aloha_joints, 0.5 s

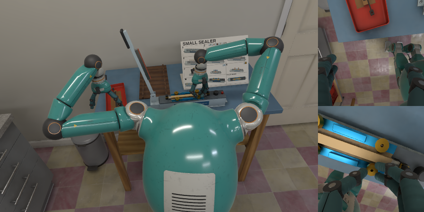R joints 153 58 -97 121 122 -74 144, 375 -51 91, -1 1 -100, 53 -85 -2, 13, tips 0 -15 145, 12 15 146, -12 14 146. L joints 127 147 -54 136 -45 115 -60, 183 404 174, 0 0 -100, 0 -100 0, 126, tips 0 75 145, 12 -74 147, -12 -74 147. Torso joints 352. Base. Camera -548 11 826, 74 13 -66, 11 -99 -8
[2.208, 2.559, -0.945, 2.380, -0.780, 2.013, -1.052, 1.00, 0.000, 0.075, 0.145, 0.012, -0.074, 0.147, -0.012, -0.074, 0.147, 2.668, 1.014, -1.701, 2.109, 2.125, -1.300, 2.516, 0.10, 0.000, -0.015, 0.145, 0.012, 0.015, 0.146, -0.012, 0.014, 0.146, 0.352, 0.000, 0.000, 0.000]

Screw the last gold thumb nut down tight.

[2.208, 2.560, -0.948, 2.383, -0.782, 2.010, -1.053, 1.00, 0.000, 0.075, 0.145, 0.012, -0.074, 0.147, -0.012, -0.074, 0.147, 2.582, 1.026, -1.585, 2.109, 2.092, -1.374, 1.904, 0.15, 0.000, -0.019, 0.145, 0.012, 0.018, 0.146, -0.012, 0.017, 0.146, 0.353, 0.000, 0.000, 0.000]
